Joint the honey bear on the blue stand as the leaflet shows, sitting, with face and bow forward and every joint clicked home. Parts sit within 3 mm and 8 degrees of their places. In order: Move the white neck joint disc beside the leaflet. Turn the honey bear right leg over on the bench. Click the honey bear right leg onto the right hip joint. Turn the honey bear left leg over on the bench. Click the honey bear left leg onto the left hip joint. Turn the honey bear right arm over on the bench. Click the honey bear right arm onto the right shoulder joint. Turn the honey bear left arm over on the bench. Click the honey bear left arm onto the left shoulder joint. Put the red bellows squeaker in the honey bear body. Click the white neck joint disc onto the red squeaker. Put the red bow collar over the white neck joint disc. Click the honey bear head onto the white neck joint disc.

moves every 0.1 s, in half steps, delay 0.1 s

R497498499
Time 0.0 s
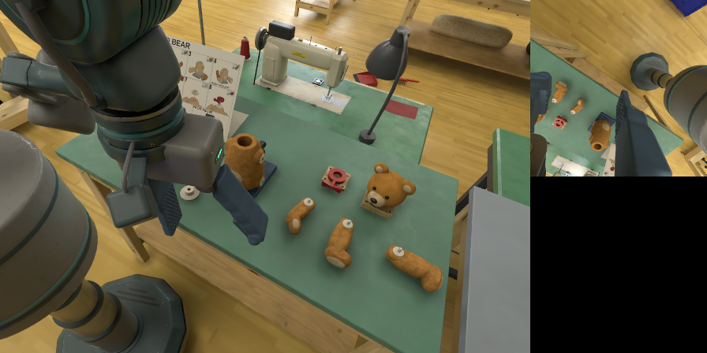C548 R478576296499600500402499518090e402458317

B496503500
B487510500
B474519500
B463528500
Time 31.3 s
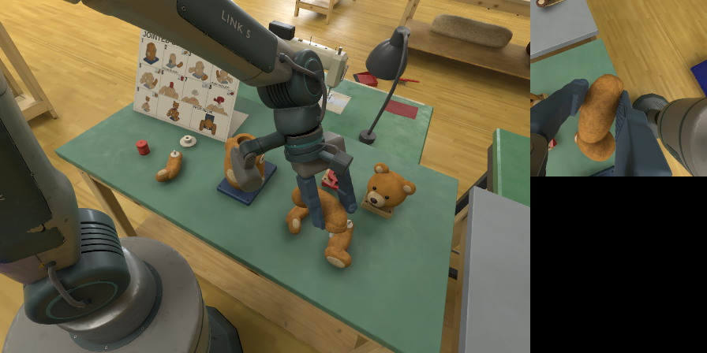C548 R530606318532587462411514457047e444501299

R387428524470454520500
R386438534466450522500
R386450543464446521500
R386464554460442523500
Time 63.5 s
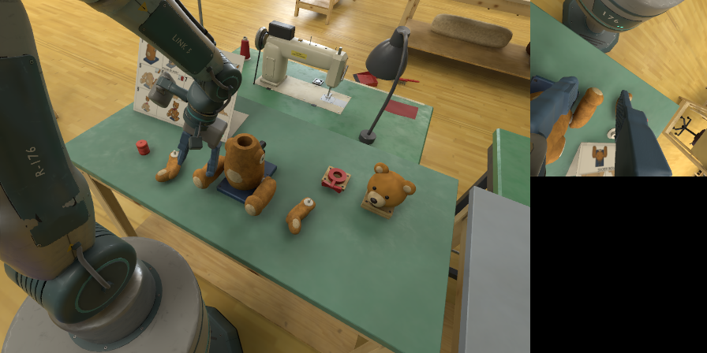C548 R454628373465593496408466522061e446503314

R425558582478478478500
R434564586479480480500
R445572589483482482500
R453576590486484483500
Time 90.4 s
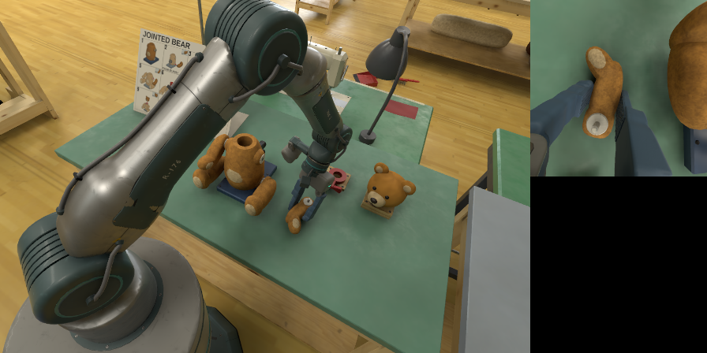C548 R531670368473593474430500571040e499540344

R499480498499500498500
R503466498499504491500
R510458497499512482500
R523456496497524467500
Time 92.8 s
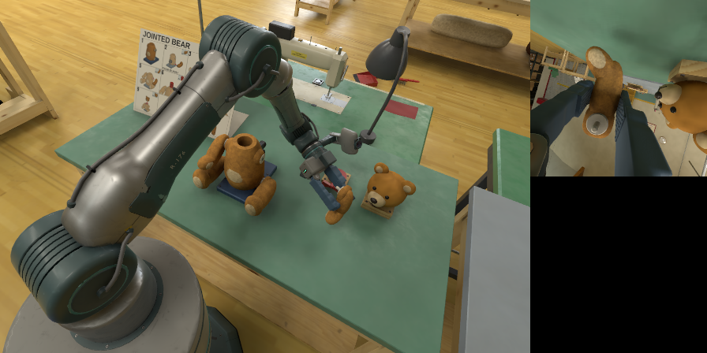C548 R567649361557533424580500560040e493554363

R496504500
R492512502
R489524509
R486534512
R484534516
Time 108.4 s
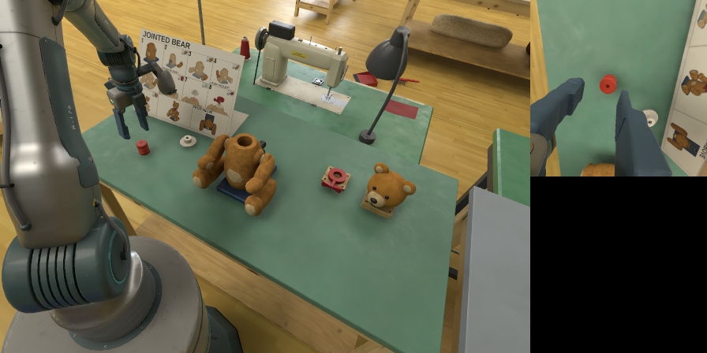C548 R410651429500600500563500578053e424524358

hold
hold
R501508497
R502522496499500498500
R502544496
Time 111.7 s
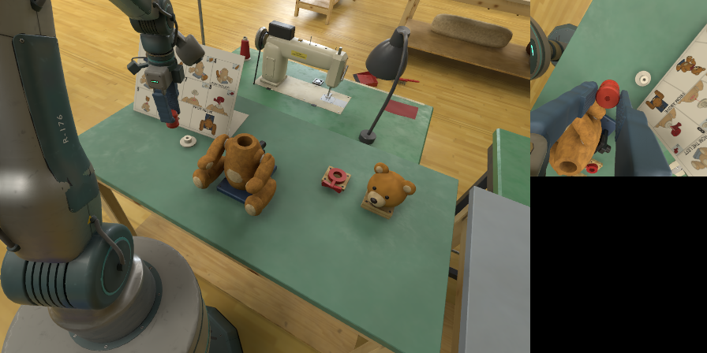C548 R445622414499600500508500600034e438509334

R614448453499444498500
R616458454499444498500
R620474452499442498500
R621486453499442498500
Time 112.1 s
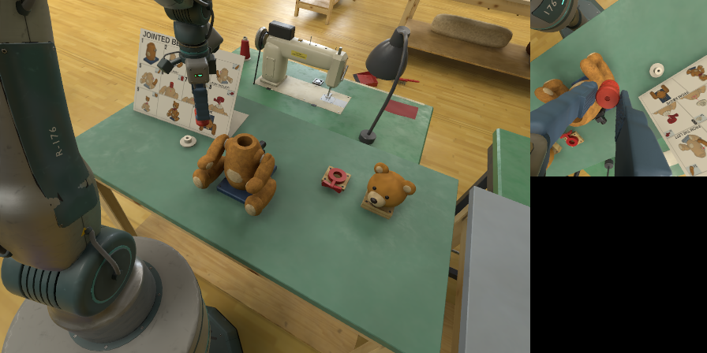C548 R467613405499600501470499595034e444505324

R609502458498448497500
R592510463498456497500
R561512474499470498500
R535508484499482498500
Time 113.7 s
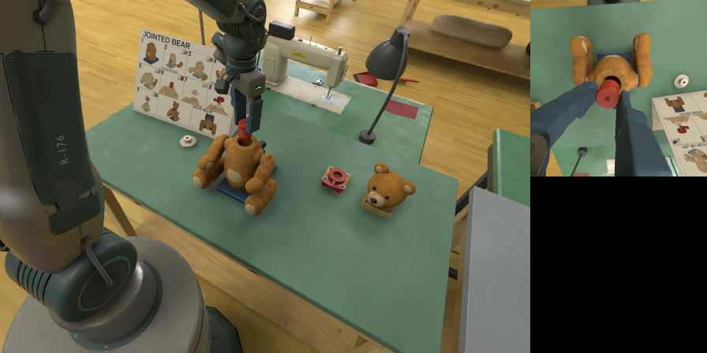C548 R492615396500600500435500576034e451506322

hold
hold
R498512501498498501500
R498524501
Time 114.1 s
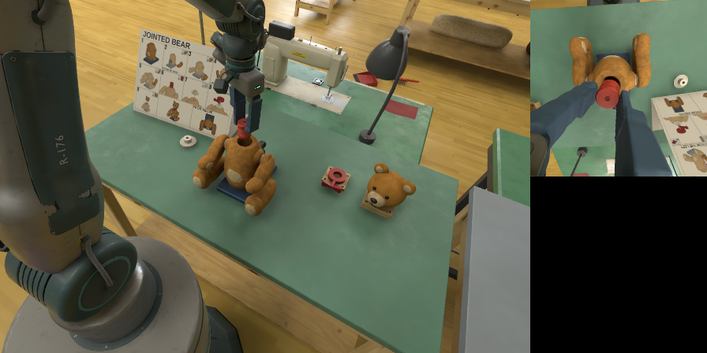C548 R491614396500600500435500576034e451505322

R498528501499498503500
R497522499
R498520497
R498522497
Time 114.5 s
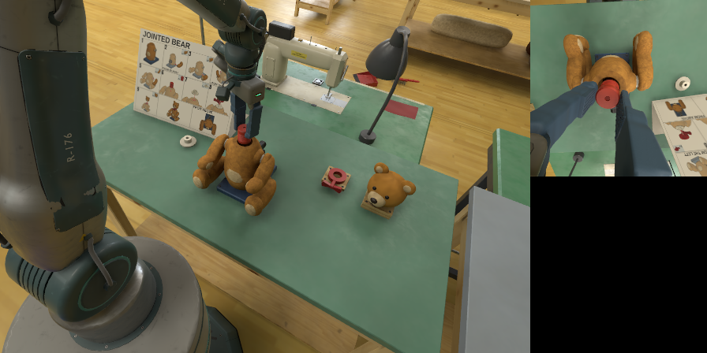C548 R491620397498600500434499575034e453507325

R498522497
R499522498
R499516498
R499512498
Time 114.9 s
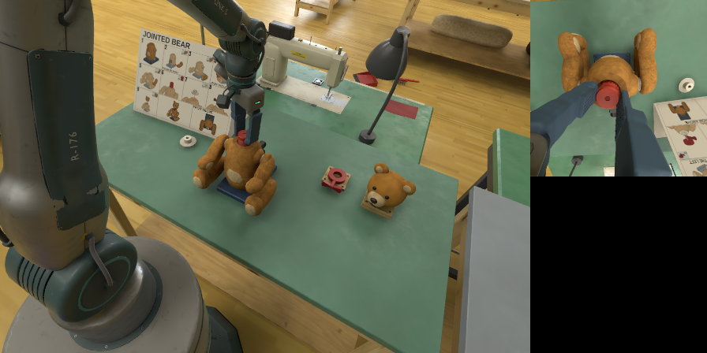C548 R491625397498600499434499575034e454508327

hold
hold
hold
R497498499500500500514
hold
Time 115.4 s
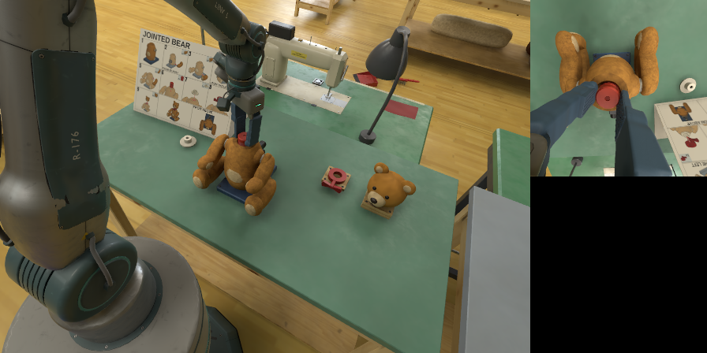C548 R491626397498600500434499575034e454508328

hold
hold
hold
R498498497
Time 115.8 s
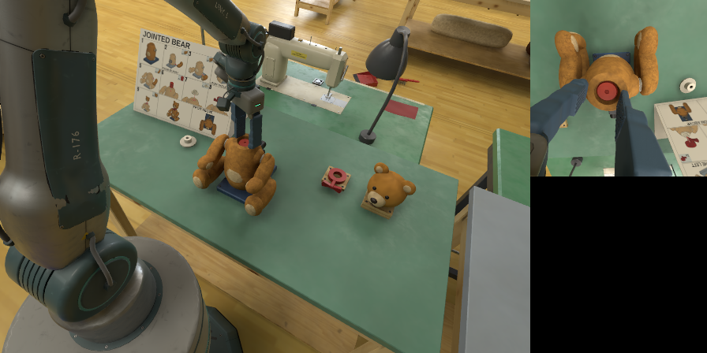C548 R491626397498600500434499575048e454508328

R498496497
R499494498
R497488499
R496474500
R495460503
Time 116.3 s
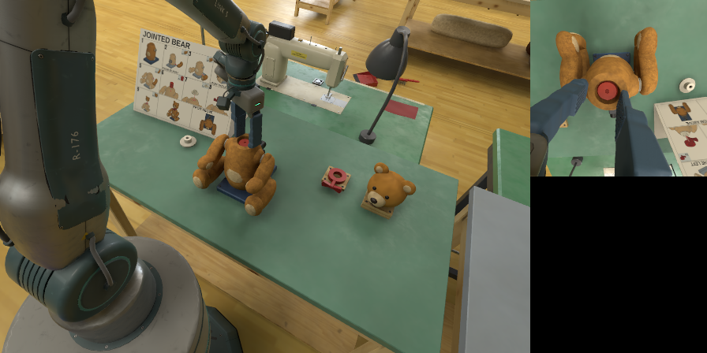C548 R491625397498600499434499575048e454508327

R495452503
R497454502
R497462499
R497474499
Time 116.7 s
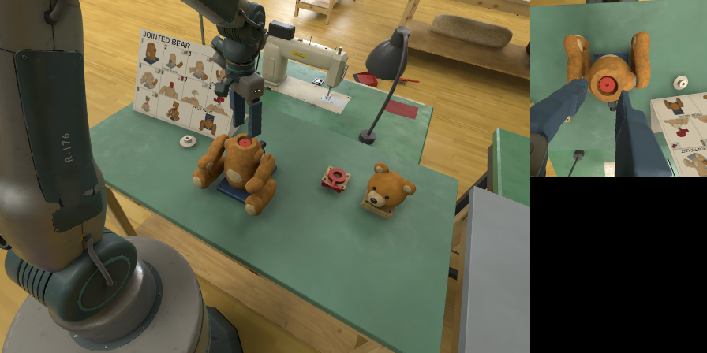C548 R490616398499600500434499575048e452506324

R497486499
hold
hold
hold
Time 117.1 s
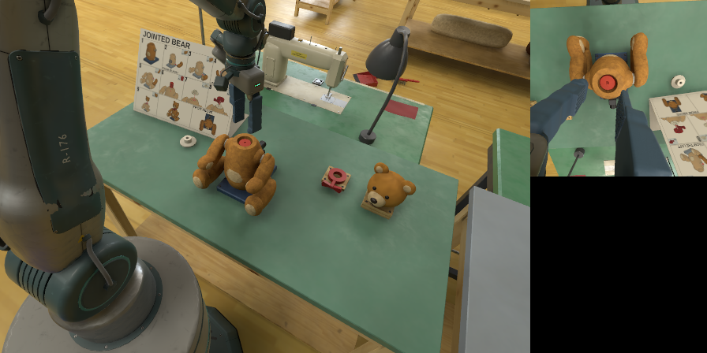C548 R490614398498600500434499575048e452506323

R492500502500492500500
R482502508500480500500
R466508522500462500500
R454514531502446499500
R438522540502430499500
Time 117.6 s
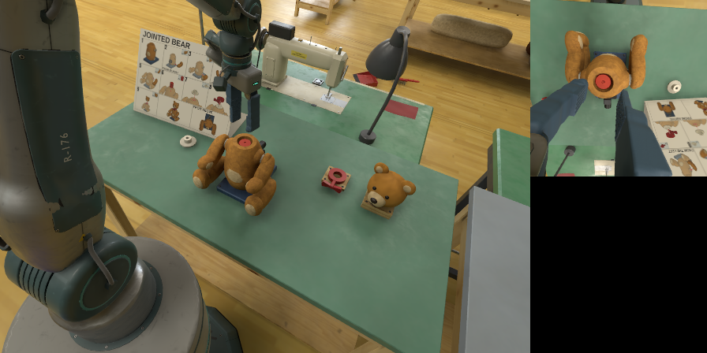C548 R487615400498600499425499566048e451506325

R429528545502420499500
R427538549500416500500
R427544549501414502500
R427552549503414501500
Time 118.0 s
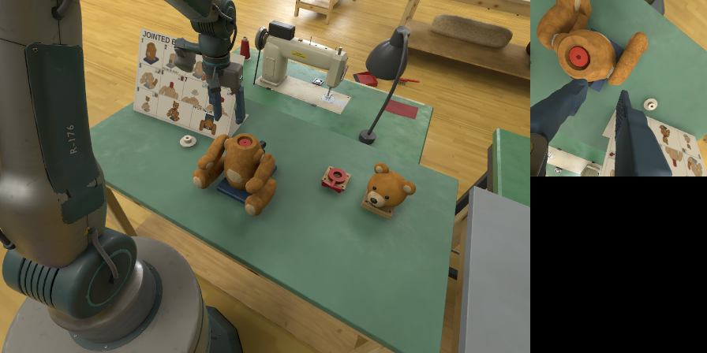C548 R474621409500600499402500519048e449508332

R427556549504414502500
R425562550503416501500
R425566550501416502500
R427572549503414501500
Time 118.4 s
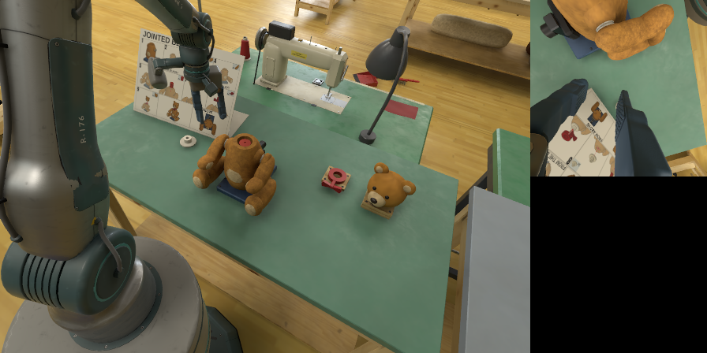C548 R460633419500600499408499460048e445513343

R429578548503416501500
R435576544504424502500
R445568536501436502500
R463546524503456501500
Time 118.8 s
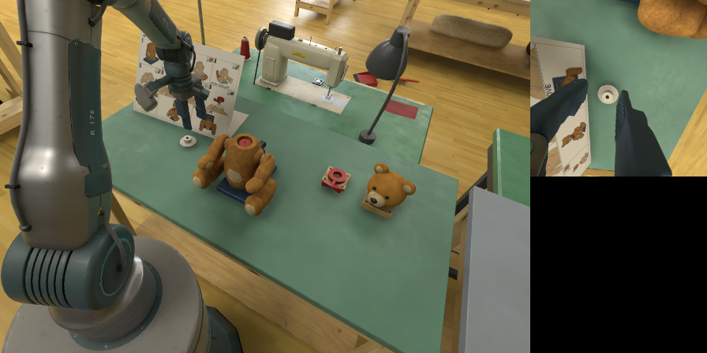C548 R446648429499600500445499416048e441522356

R479528512503474501500
R491510505503488501500
R497504502501494502500
R498502501
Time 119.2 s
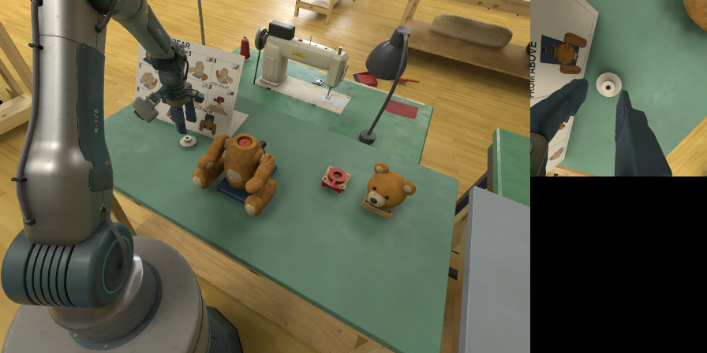C548 R440655433499600500466500406048e438526362

hold
R500500500500500500500
R501498497
hold
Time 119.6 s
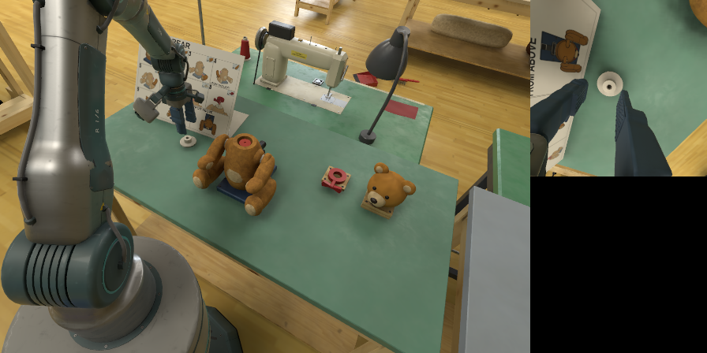C548 R440656434499600500467500406048e438527363

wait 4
R502498499
hold
hold
R501496497
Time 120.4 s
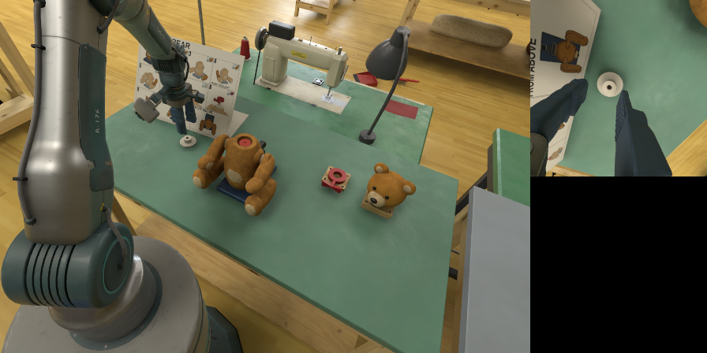C548 R440656433499600500467500406048e438527363

hold
hold
R501510497
R499524498
R499544498
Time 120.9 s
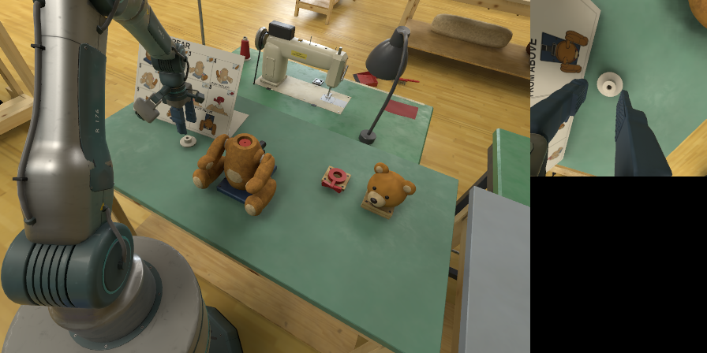C548 R440656433499600500467500406048e439527363

R498554501503500501496
R499552503
R500540504500500500497
R502524503500500500500
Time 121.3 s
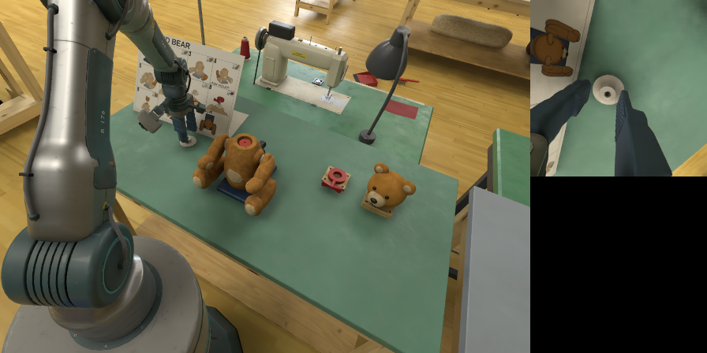C548 R440667434499600501467500406044e439532368

R500514500
R501504497
hold
hold
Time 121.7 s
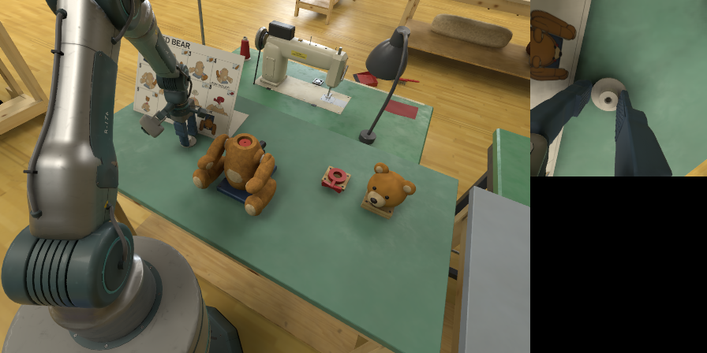C548 R440671434499600500467500406042e439535370

R502498499500500500460
R502498499500500500460
R501498497500500500460
R499498498500500500465
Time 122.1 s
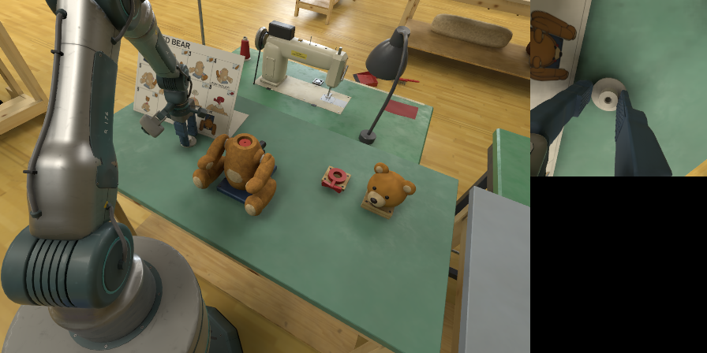C548 R440671435499600500467500406035e439535370

hold
hold
R501498497
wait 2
R501490497
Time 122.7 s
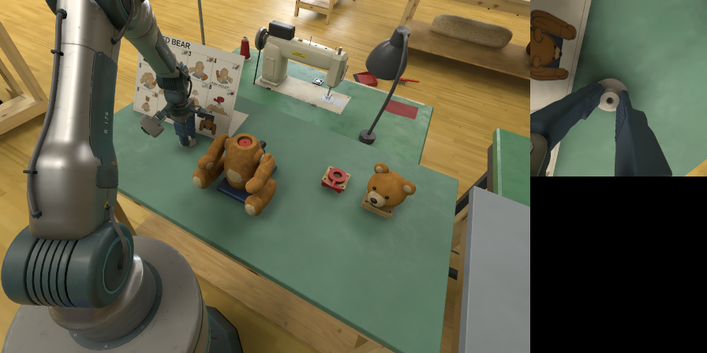C548 R440671434499600500467500406026e439535370

R502478496
R508454493500504500500
R515430487500508500500
R527404475500516500500
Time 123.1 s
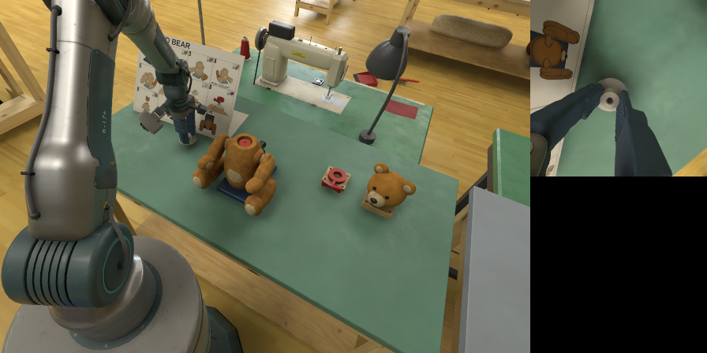C548 R441665434499600500466500406026e439533368

R541388463500524500500
R554382453500530500500
R564384447497536499500
R571390438497542499500
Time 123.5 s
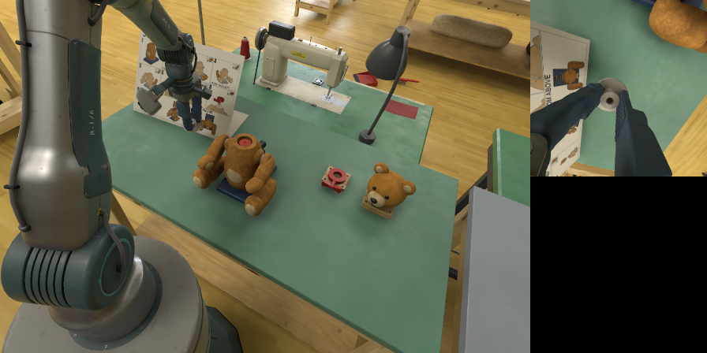C548 R449643427499600502450501413026e442520354

R578398434497546499500
R583408427497550499500
R589418423496552500500
R596434419495556499500
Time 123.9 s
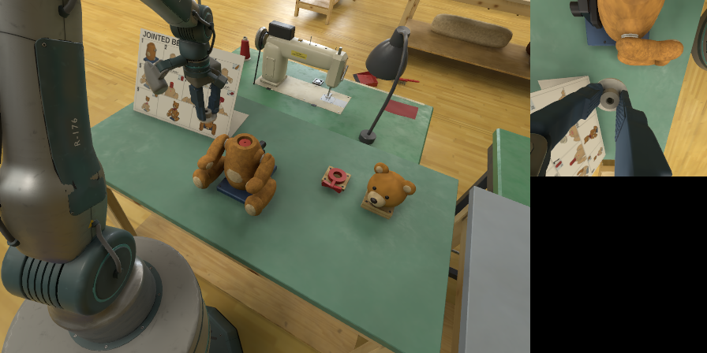C548 R465624414499600501425500434026e446510336

R600452417496558498500
R593478421496556498500
R583496427496548498500
R558506448496534498500
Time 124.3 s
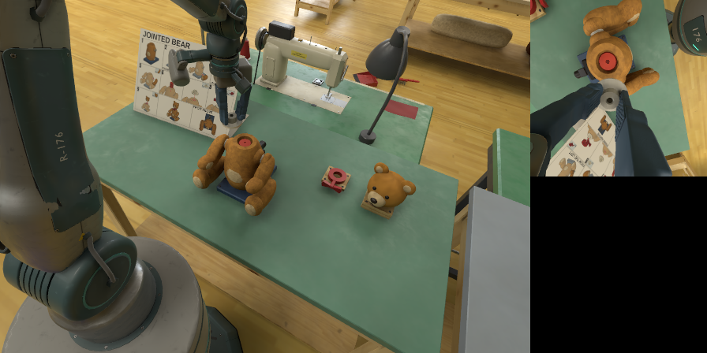C548 R483616398498600500406498467026e449506323

R533506469499520498500
R515504487499510498500
R507502492499506498500
R503500494
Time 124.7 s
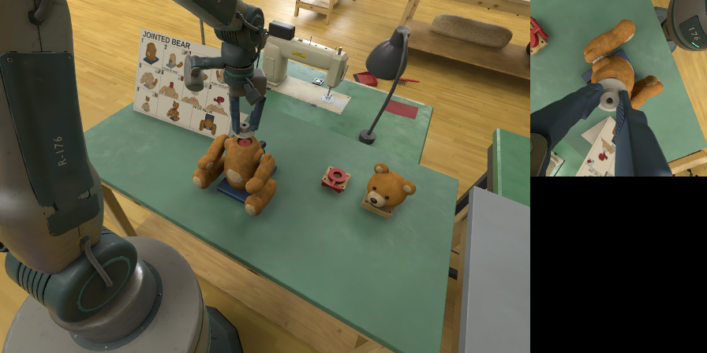C548 R490618393499600499402499480026e451505321

hold
R501498497
hold
hold
